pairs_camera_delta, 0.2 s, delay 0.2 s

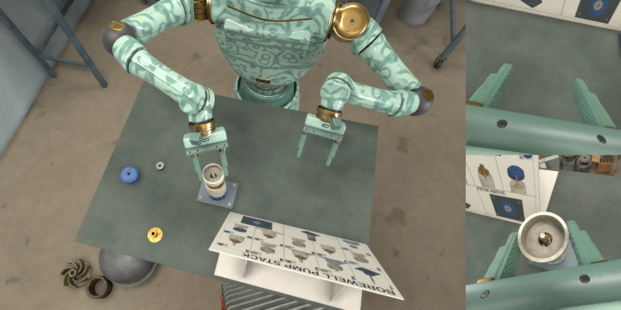R -55 51 880, 18 92 35, -98 21 -5, 59. L 244 6 962, -21 90 38, -95 -28 15, 78. Base. Camera 1821, -3 -40 -92

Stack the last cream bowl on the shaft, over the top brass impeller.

R: position x=+1 y=+4 z=+8 rotation rx=-0.1 ry=+0.0 rz=+0.1 grip=-10 | base forward=+0 left=+0 turn_left=+0.0
